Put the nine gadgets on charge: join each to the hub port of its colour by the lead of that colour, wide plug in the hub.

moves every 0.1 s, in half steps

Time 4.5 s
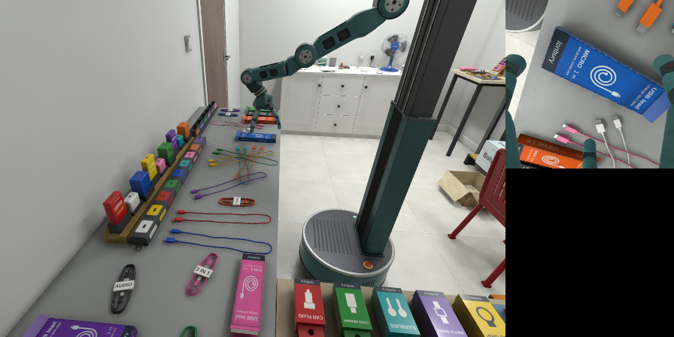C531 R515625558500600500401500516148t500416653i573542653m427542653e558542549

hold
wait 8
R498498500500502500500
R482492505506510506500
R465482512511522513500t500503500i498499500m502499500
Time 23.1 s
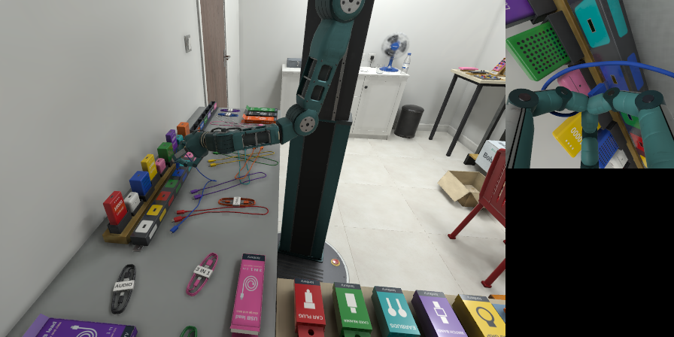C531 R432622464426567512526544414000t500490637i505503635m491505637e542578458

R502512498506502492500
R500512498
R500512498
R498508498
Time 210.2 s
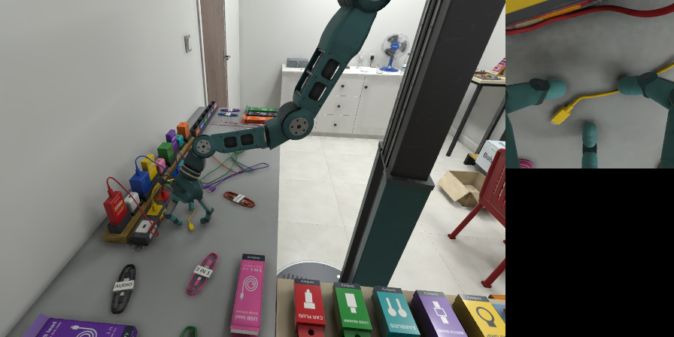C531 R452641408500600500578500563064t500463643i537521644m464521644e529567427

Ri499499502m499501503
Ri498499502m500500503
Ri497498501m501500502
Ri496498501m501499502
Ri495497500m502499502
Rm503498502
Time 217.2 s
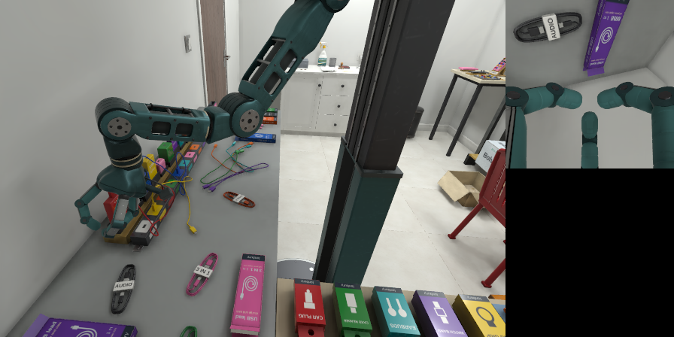C531 R422600353467580449467440427020t500482636i516509636m484509637e492553401

R522514575501454480500
R531518592501446476500
R540524602501446474500
R546532600501454474500
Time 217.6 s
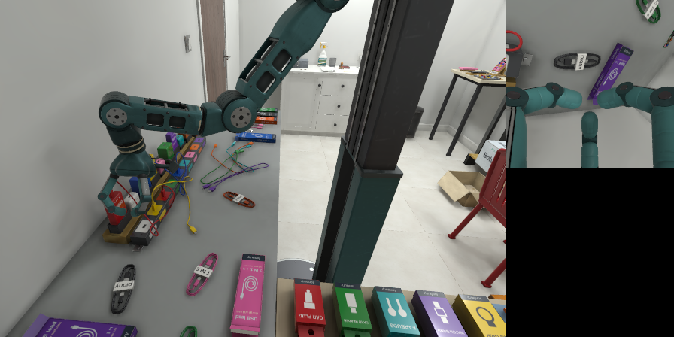C531 R430604371500582443486444418020t500482636i516509636m484509637e489555410

R551546591504468472500
R555558585508484469500
R560570573516500469500
R562578565522510471500
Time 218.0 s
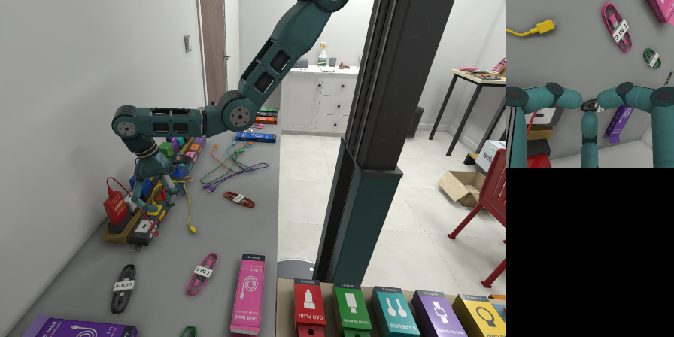C531 R442617388523584450482453413020t500482636i516509636m484509637e490556417

R565580554528518472500
R563578548531522474500
R546568533527518482500
R525554519517510489500
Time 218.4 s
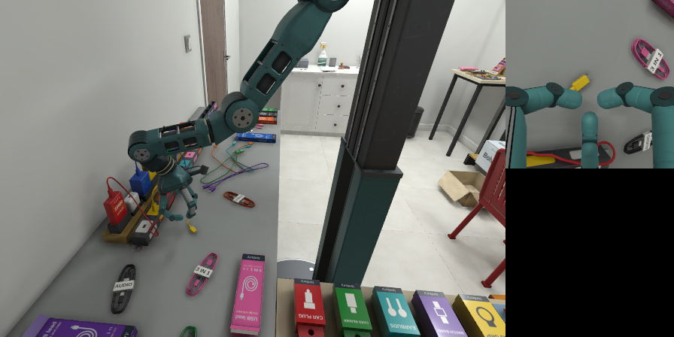C531 R454632397531587462464474410020t500482636i516509636m484509637e491558418

R508530506508504496500
R502512502
hold
hold
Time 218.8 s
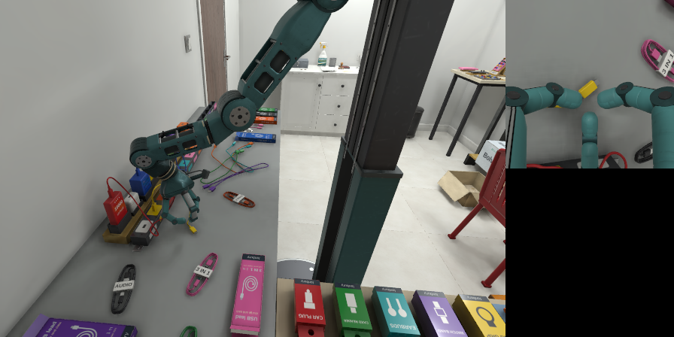C531 R454635398531588464463476410020t500482636i516509636m484509637e490556417

R502510500
R502520498
R500524498
R498522500
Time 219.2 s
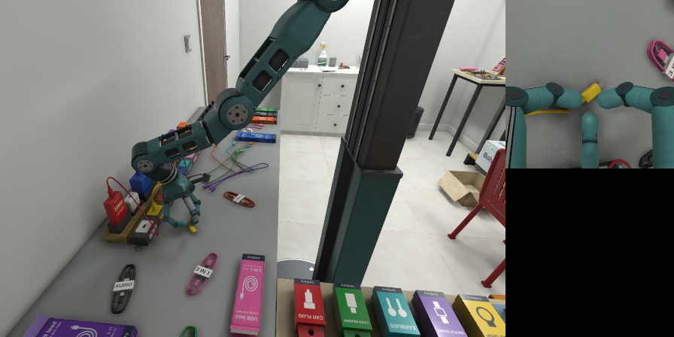C531 R455639397532588464463476410020t500482636i516509636m484509637e488555417

R500518500
R500514500
R500510500
R500508500
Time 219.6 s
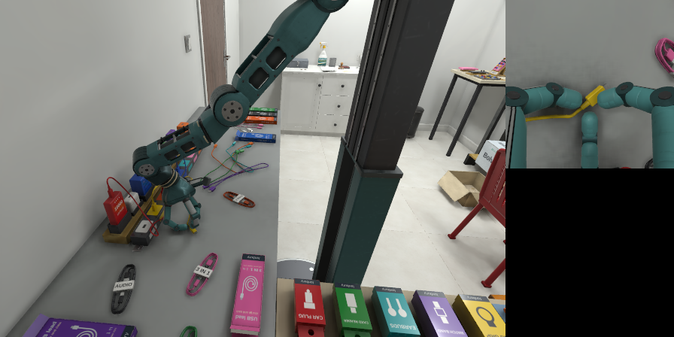C531 R455642397531588464463476410020t500482636i516509636m484509636e485553416

R500506500
R500506500t500503500i498499500m502499500
Rt500505500i496497500m504498500
R502506500
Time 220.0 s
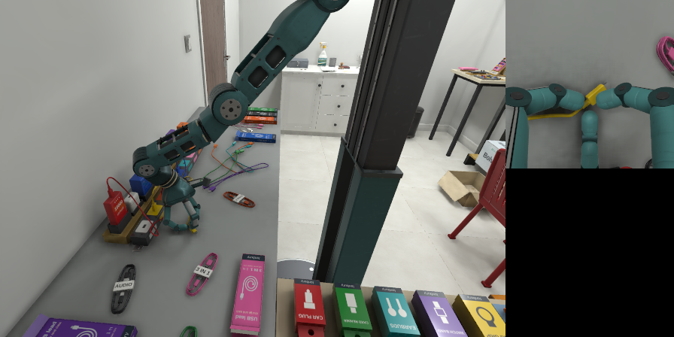C531 R454642397531588464463476410014t500485636i514508637m487508636e484552416

Rt500504501i496497500m504498501
Rt500504501i496497500m503498501
Rt500504501i496497500m503498501
Rt500504500i495497500m504498500
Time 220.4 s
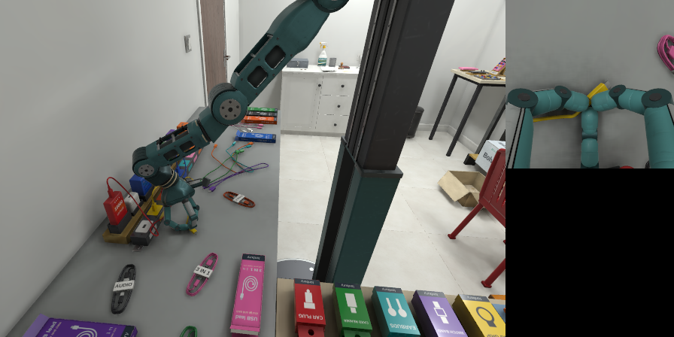C531 R454642397531588464463476410005t500490637i509505637m490506637e484552416

Rt500499500m499500500
Rt500499499i496497500
Rt500501499i498499500m501499499
R504506502t500504498i497498498m505497497
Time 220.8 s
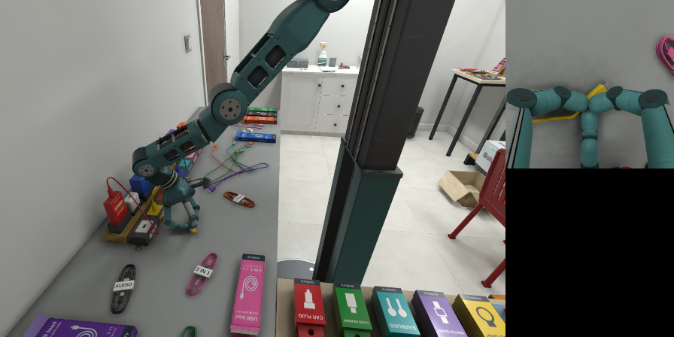C531 R454642397531588464463476410004t500489637i507504636m490506637e484551416

Rt500507497i495497496m508495495
Rt500508495i493496495m510494493
hold
hold
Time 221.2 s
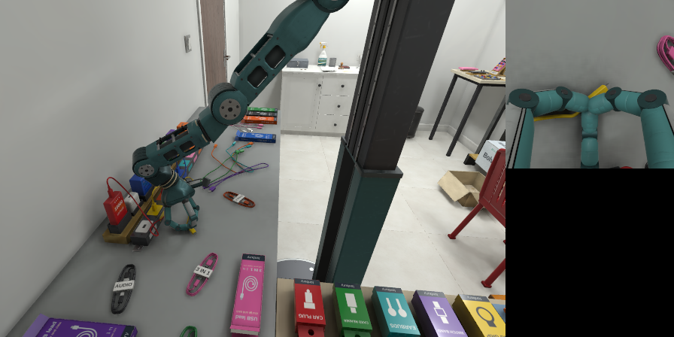C531 R454642397531588464464475410001t500491637i506503634m491505637e484551416

hold
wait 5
R506500502
R506492502
R504486502
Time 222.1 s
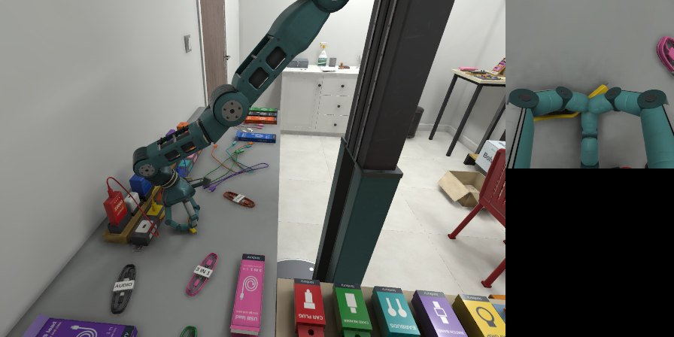C531 R454642397531588464463476410001t500491637i506503634m491505637e485553416

R502478500500500500500t500506496m508495494
R502474500i496498497m507496495
R502472500
R500480500
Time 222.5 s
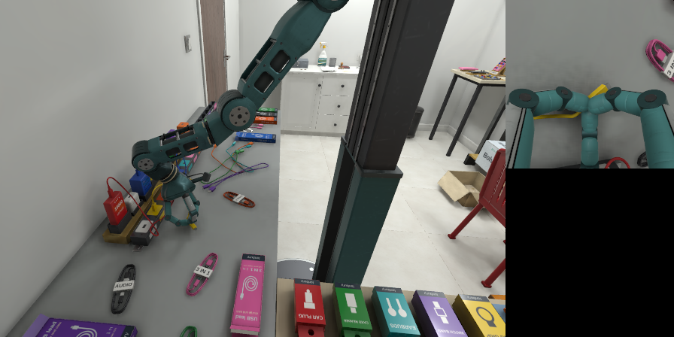C531 R455637397531588464463476410001t500491637i506503635m491505637e490556417

hold
hold
hold
hold
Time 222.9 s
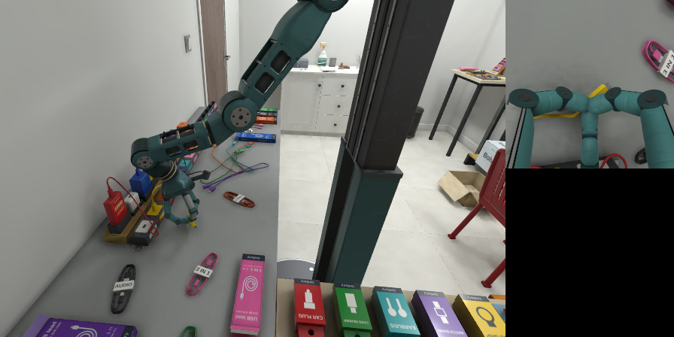C531 R455636397531588464463476410001t500491637i506503635m491505637e490557417

R494476500498496504500i495497497m508495494
R484452503496490508500t500509494i492495494m511494491
R462432508493474520500
R443424517494460532500t500510492i490494492m513493489
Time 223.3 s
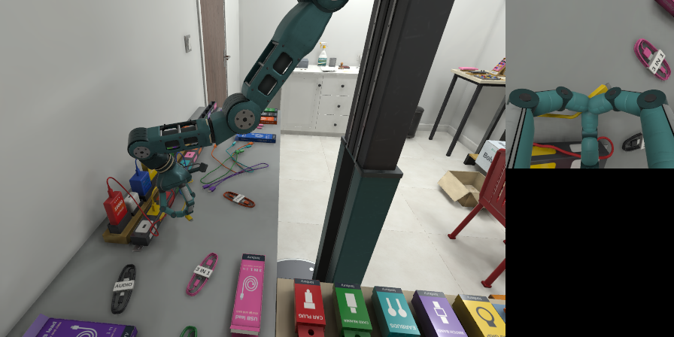C531 R451627398528589464473471408001t500491637i506503635m491505637e493559418

R434422530502454542500t500509493i491495493m512493490
R436428542515454543500t500510492i490494492m513492489
R441438553527456545500t500512492i489493491m514492488
R446448563537456546500t500513490i487493489m516491486
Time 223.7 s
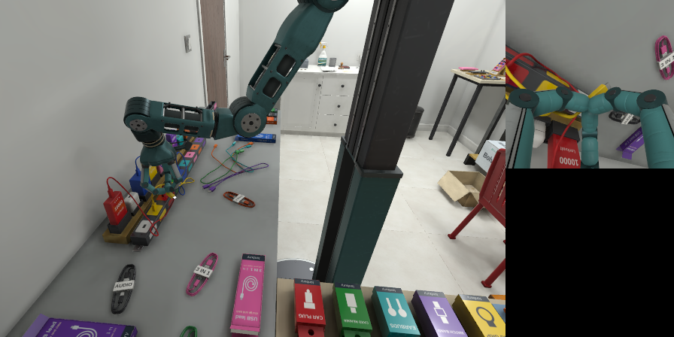C531 R437613407509597478512477403001t500491637i506503635m491505637e497562419

R454460571547458545500
R458464577553462543500
R463468580556466541500
R467470584556468541500
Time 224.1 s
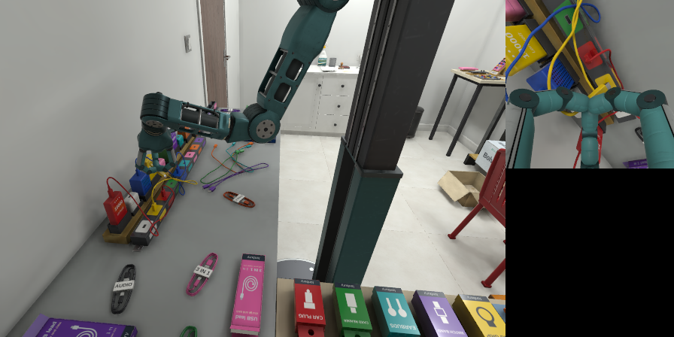C531 R427605423481597512540519410000t500491637i505503635m491505637e507566420

R469470586555470545500
R469470586545476551500
R468470578520486563500
R470474564490494569500
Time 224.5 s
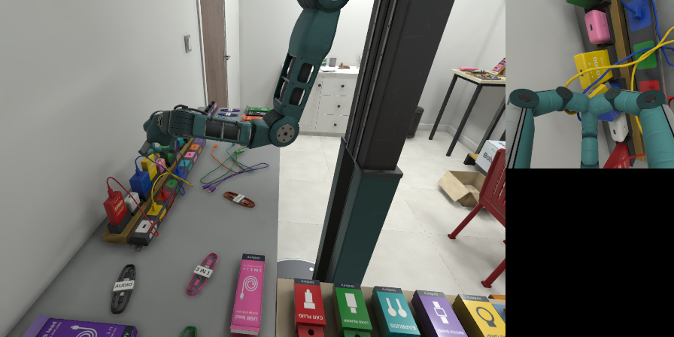C531 R420597441446577533539558428000t500491637i506503635m491505637e521571425

R473484548466500566500
R476494531453502559500
R479512517460502542500
R482526509475502523500
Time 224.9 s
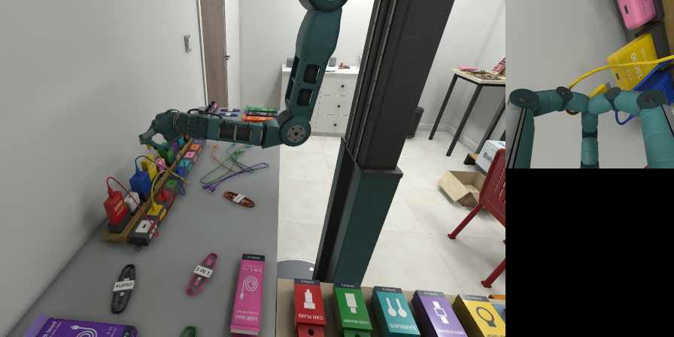C531 R414595448418556515516548414000t500491637i506503635m491505637e529573429

R490522503t500510493i491495493m512493490
R496508500
hold
R500500500500500500500
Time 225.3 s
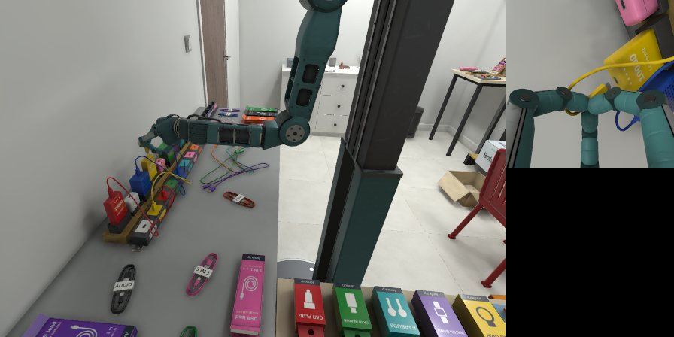C531 R412598448416553514514545412000t500491637i506503635m491505637e529573429

hold
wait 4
R498500500
hold
hold
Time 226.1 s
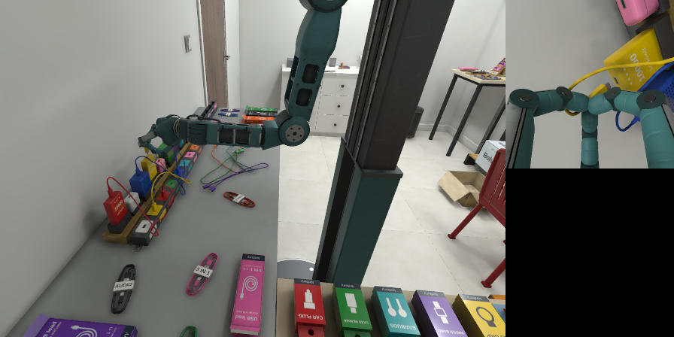C531 R412598448416553513514544412000t500491637i506503635m491505637e529573429

hold
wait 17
R500506498496500502500
R500512498494500502500
R498514498
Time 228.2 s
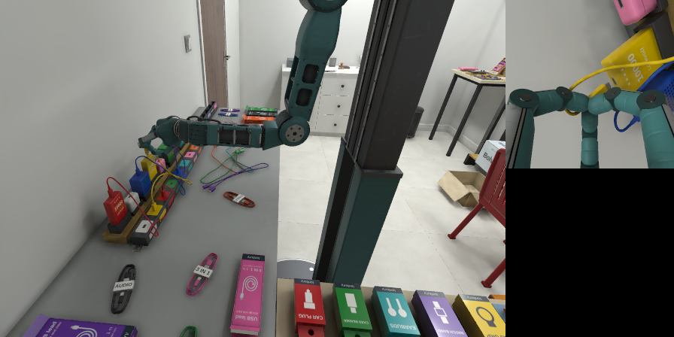C531 R412599448416553512514543411000t500491637i506503635m491505637e529573429

R496510498
R496508496
R496506498500498500500
R496506498
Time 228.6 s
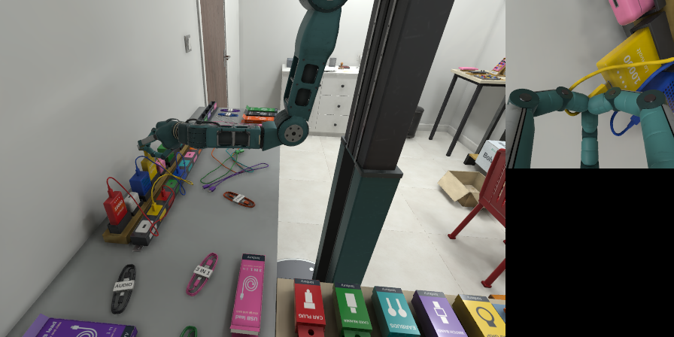C531 R411601447416553512514542410000t500491637i506503635m491505637e528573429

hold
R498506498
R500510500i490494492
R500512500
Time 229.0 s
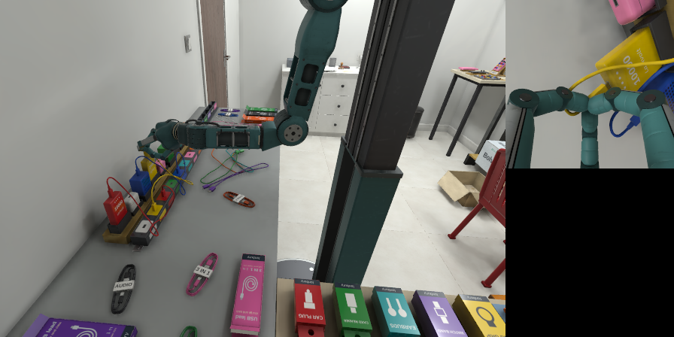C531 R411601447416552511514542410000t500491637i505503635m491505637e527573429

R500512500t500511492i489494491m514492488
Rt500512491i488493490m515491486
Rt500513490i487493489m516491485
hold
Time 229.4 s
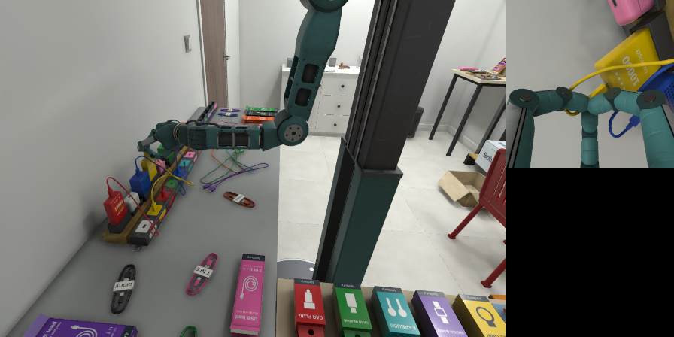C531 R411602447415552511514542411000t500491637i505503635m491505637e527573429

hold
R500514500t500519484i480489480m523487476
R500518500t500524478i475486471m528484466
R500520500t500524477i475485470m528484465
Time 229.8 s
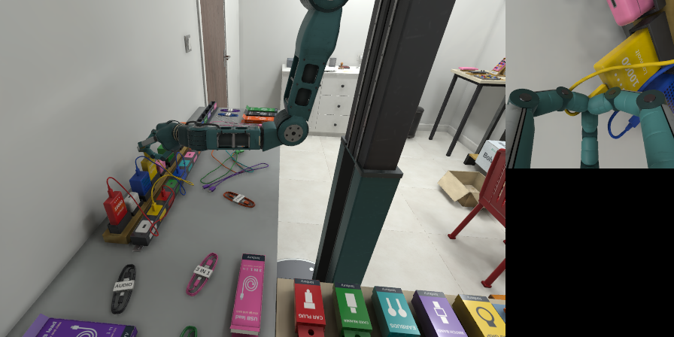C531 R411602447415552511514542411000t500491637i506503634m492505637e527572429

R500522500m529483465
R498522500i474485470
R500524500
R500528500
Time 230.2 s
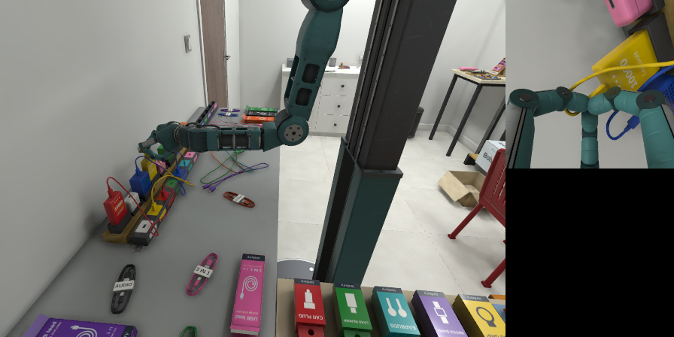C531 R411603447415551511513542410000t500491637i505503634m492505637e527572429

R498532500
hold
hold
R498520500
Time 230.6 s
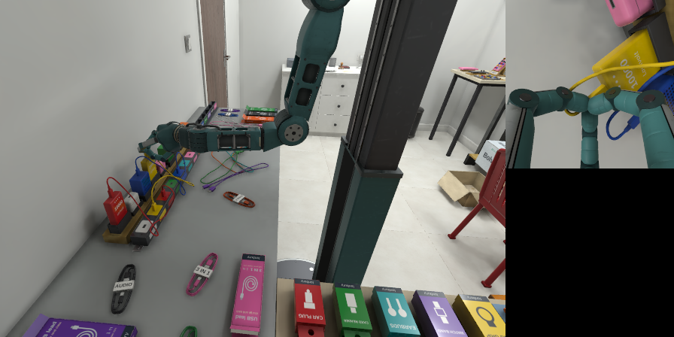C531 R411603447415551511513543411000t500491637i505503634m492505637e527572429

R500512500m528484465
R498506500t500518484i481489480m522487475
R498502500t500505494i495497494m508495491
R500500500t500494499i507504501m496502498
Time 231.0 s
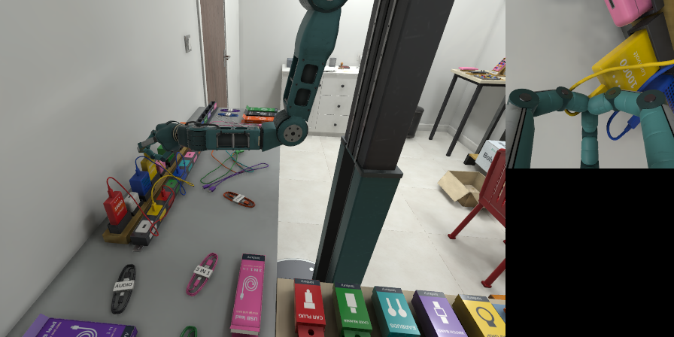C531 R411603447416553511514542410001t500491636i506503634m492505637e528573429

Rt500493499i509505502m494503499
R502498500t500492500i510506503m493504500
R506496500t500496501i505503502m495503501
R512494499t500499501m499501501
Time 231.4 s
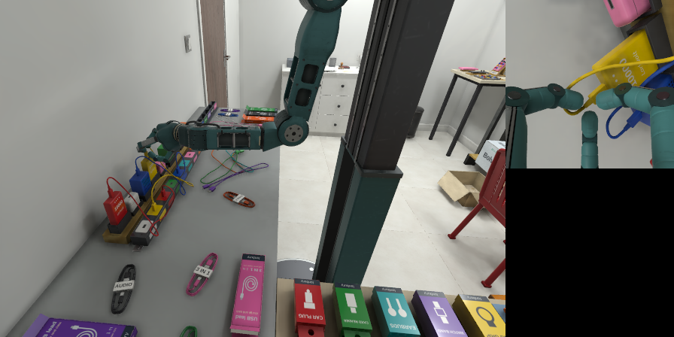C531 R412602447416553511514542410017t500483636i514508636m485509636e528573429

R518490499t500499501i501500501m499500501
R526484497i501500500
R534478494i501501500m499501500
R542474494t500499500
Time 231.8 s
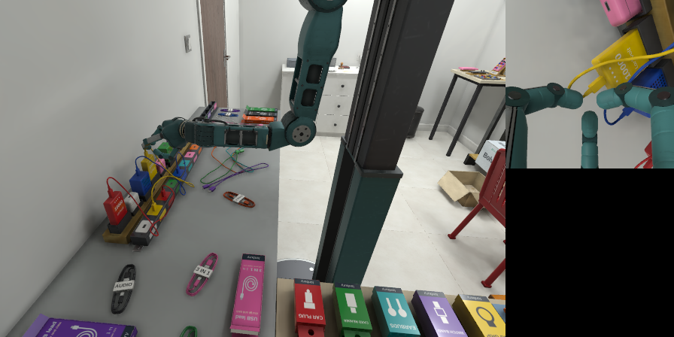C531 R417599446416553511514542410019t500483637i515509636m485509637e533573429

R544472495
R530480496
hold
hold
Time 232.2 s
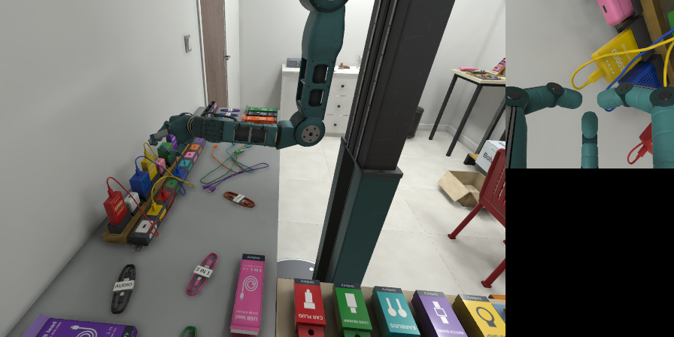C531 R423595446416553511514542410020t500482637i516509636m484509637e539573430

hold
hold
R510504507484510503500
R521508513468522504500
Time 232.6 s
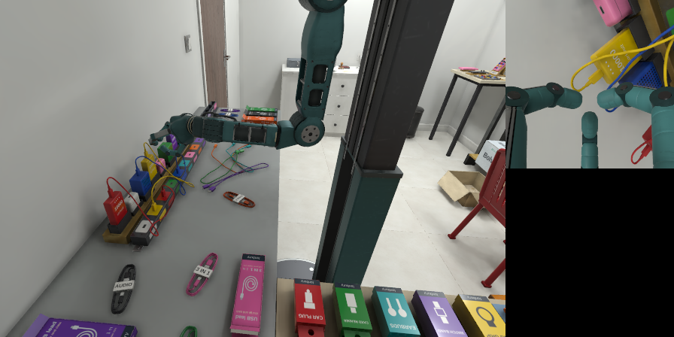C531 R424596446416553511510536407020t500482637i516509636m484509637e540573430

R531512520450532507500
R537514524438540508500
R544518528432548506500
R544522528434550504500
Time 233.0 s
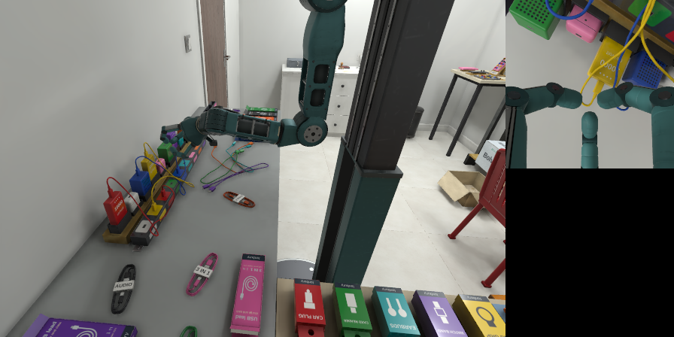C531 R432599451417554513480493402020t500482637i516509636m484509637e542573430

R544526526436552502500
R546528525438554500500
R545536523440556493500
R545548523441556487500
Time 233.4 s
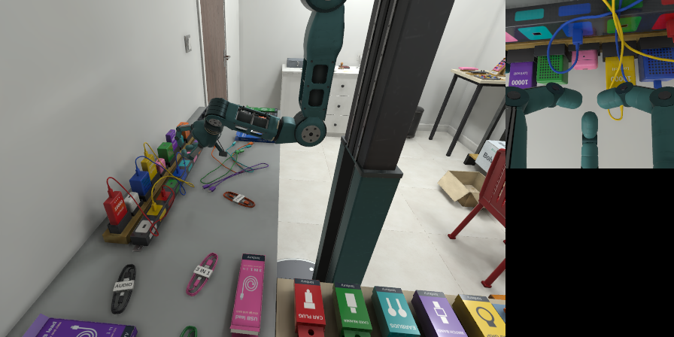C531 R441606457424562519446456429020t500482637i516509636m484509637e541573430

R541566522447554477500
R537584518452548467500
R529598512461538454500
R521602509467526448500
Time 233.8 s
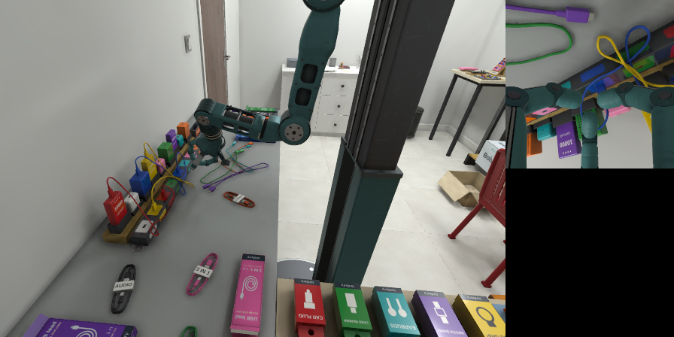C531 R449625460449584517417456465020t500482637i516509636m484509637e531573431

R510586505477514451500
R504562502484506461500
R500532500493500476500
hold
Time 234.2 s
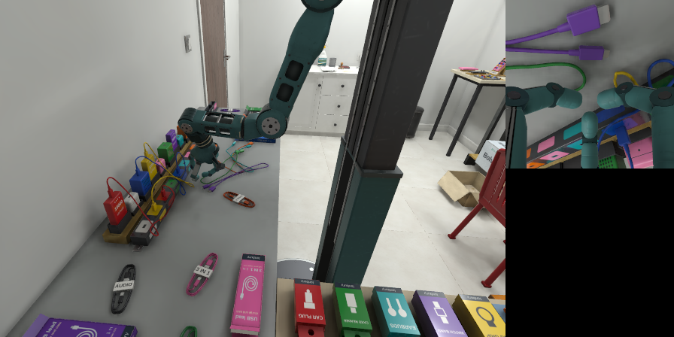C531 R450636460470595510407474472020t500482637i516509636m484509637e516570435

hold
R502498498500500500500
R502500500500500498500
R500506500497500488500
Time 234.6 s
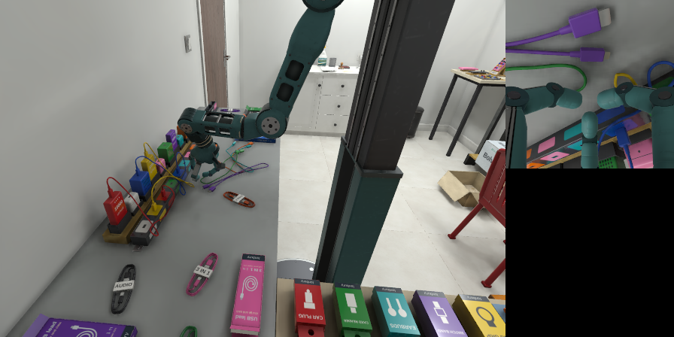C531 R451636460471595509407475472020t500482637i516509636m484509637e515570435

R498512500493500478500
R496514500490500473500
R498514500490500471500
R500512500490500473500
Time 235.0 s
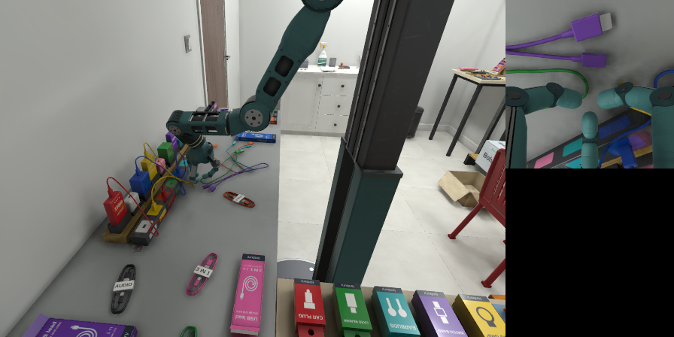C531 R451639460490599503404492473020t500482637i516509636m484509637e504565438

R500512500491500475500
R500516500495500482500
R500520500
R502518498
